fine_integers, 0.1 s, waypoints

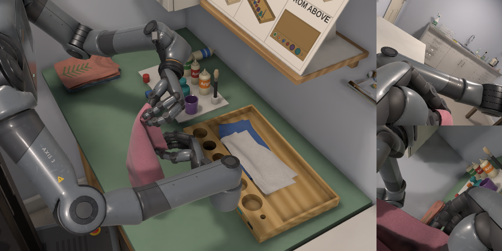R 400 -154 172, -84 53 -8, 53 85 0, 28, tips 17 24 123, 25 67 125, 6 69 124, -14 68 121. L 367 -180 310, -83 -47 -31, -49 87 1, 0, tips 12 -44 122, 24 -48 124, 6 -54 127, -13 -48 121. Camera 261 -930 991, 19 70 -69, 96 -27 -1
39989,-15430,17245,-4607,-16078,-4248,2758,1704,2412,12338,2534,6711,12494,560,6931,12432,-1449,6828,12090,36694,-18032,31010,4875,-18364,3464,0,1237,-4420,12209,2357,-4825,12419,560,-5356,12651,-1263,-4778,12084

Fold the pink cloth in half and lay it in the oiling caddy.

39974,-15399,17247,-4715,-16040,-4374,2000,1704,2812,12338,2434,6111,12494,560,6586,12432,-1449,6328,12090,36760,-18030,30976,4869,-18368,3459,0,2213,-7742,10356,2191,-2615,11244,560,-3790,11806,-1227,-4779,12085
